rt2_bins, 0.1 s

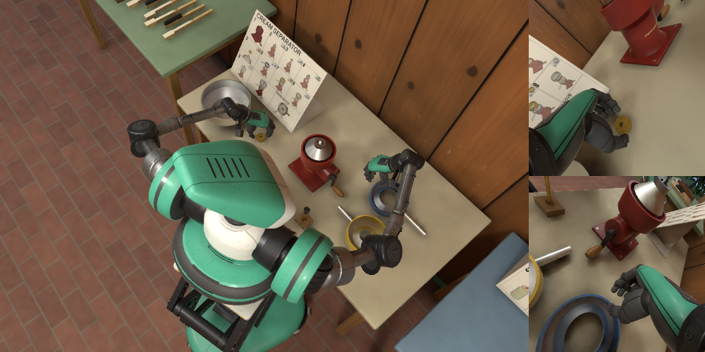R 575 -232 72, -2 -17 -98, 2 98 -17, 21, tips 15 29 124, 21 65 126, 4 65 125, -13 66 122, -28 68 109. L 518 247 32, 2 -2 -100, -69 73 -3, 46, tips 15 -16 124, 21 -77 125, 4 -78 125, -13 -79 122, -28 -80 109. Base. Camera -248 -277 1502, 38 25 -89, 56 -83 1

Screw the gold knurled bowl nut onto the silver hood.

0 128 128 128 128 128 128 198 128 128 128 128 128 128 128 128 128 128 128 128 128 128 128 128 128 124 128 128 128 177 128 124 128 128 132 128 128 132 128 128 132 128 128 132 128 128 128 128
